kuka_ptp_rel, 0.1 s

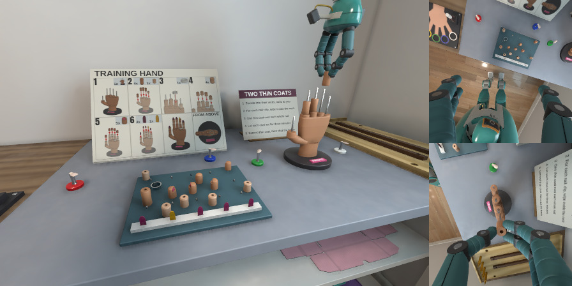R joints 87 89 -64 68 -83 95 -157, 501 -549 262, 5 -2 -100, 92 -39 5, 8, tips 0 -14 145, 12 12 147, -12 11 146. L joints 129 28 -69 69 -67 105 -15, 435 -66 406, 0 0 -100, 0 -100 0, 126, tips 0 75 145, 12 -74 147, -12 -74 147. Torso joints 461. Base. Head -28 22. Camera 189 -44 265, 82 -44 -38, -47 -88 0

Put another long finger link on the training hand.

R: PTP_REL {A1 -0.05, A2 -0.38, A3 0.03, A4 -1.22, A5 0.43, A6 0.25, A7 -0.80}
R: GRIP(0.0)
